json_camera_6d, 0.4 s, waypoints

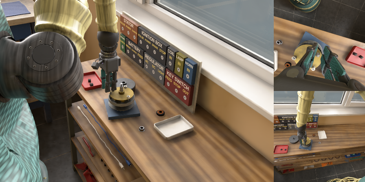R -120 -23 1445, -3 84 54, -49 -49 72, 21. Base. Camera 898, 2 -84 -55
{"arm": {"position": [-0.120, -0.023, 1.445], "rotation": [-0.870, 0.244, -0.429, -0.493, -0.486, 0.722], "gripper": 0.021}, "base": [0.000, 0.000, 0.000]}

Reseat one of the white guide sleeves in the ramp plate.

{"arm": {"position": [-0.121, -0.012, 1.451], "rotation": [-0.869, 0.246, -0.430, -0.494, -0.487, 0.720], "gripper": 0.021}, "base": [0.000, 0.000, 0.000]}
